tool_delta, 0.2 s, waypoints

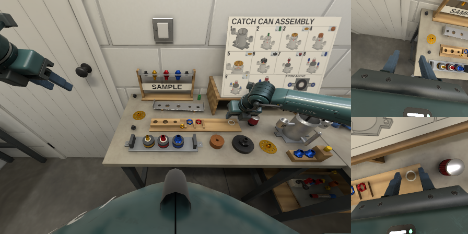R 268 424 416, 2 90 43, 100 0 -5, 44. L -347 208 332, 4 87 49, 100 1 -10, 50. Base. Head 0 46. Camera 471, 0 72 70, 100 0 0

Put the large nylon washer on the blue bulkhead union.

R491500517500500498496 L500501500 B499500500 E499500
